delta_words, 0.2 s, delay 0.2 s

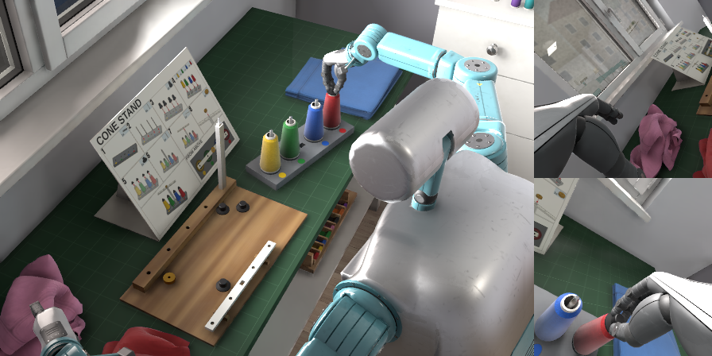R 183 1148 1570, -2 100 1, -56 -2 83, 8, tips 14 35 124, 24 56 125, 6 59 125. L -348 1037 688, -19 93 32, 53 37 -77, 96, tips 15 12 123, 21 -106 124, 4 -106 125. Base. Camera 2034, 0 69 73, 100 0 0

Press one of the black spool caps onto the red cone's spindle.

R right 5 down 27 near 2 tipnear 1 tipright 1 close 8t503517494i497490496m500493497 L away 2 tipaway 0
